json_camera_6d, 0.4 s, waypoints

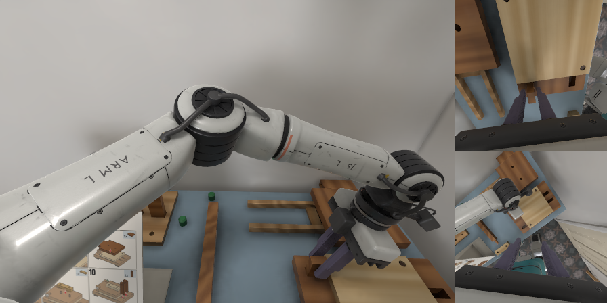R 232 80 156, 0 82 57, 68 42 -60, 56. L 197 242 450, -26 79 55, -3 56 -83, 28. Base. Camera 532, 0 -83 -56
{"right": {"position": [0.232, 0.080, 0.156], "rotation": [0.729, -0.386, 0.565, 0.684, 0.417, -0.598], "gripper": 0.056}, "left": {"position": [0.197, 0.242, 0.450], "rotation": [0.965, 0.229, 0.126, -0.026, 0.563, -0.826], "gripper": 0.028}, "base": [0.000, 0.000, 0.000]}

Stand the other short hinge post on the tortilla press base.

{"right": {"position": [0.232, 0.080, 0.156], "rotation": [0.729, -0.378, 0.570, 0.684, 0.418, -0.598], "gripper": 0.056}, "left": {"position": [0.165, 0.176, 0.415], "rotation": [0.947, 0.172, 0.273, 0.108, 0.630, -0.769], "gripper": 0.036}, "base": [0.000, 0.000, 0.000]}
